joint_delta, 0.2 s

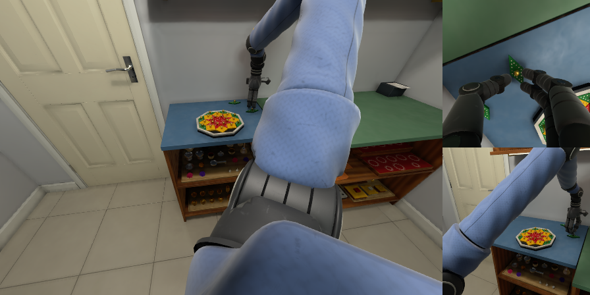R joints 0 129 -53 84 -40 43 -16, 344 -1034 830, 0 0 -100, -20 98 0, 18, tips 0 -21 177, 15 20 179, -15 19 178. Torso joints 444. Base. Head -64 39. Camera 90 -86 1270, 34 -69 -63, -90 -44 0

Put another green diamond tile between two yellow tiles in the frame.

R500494499500502494501495t500504500i500495499m500496500 B500500500
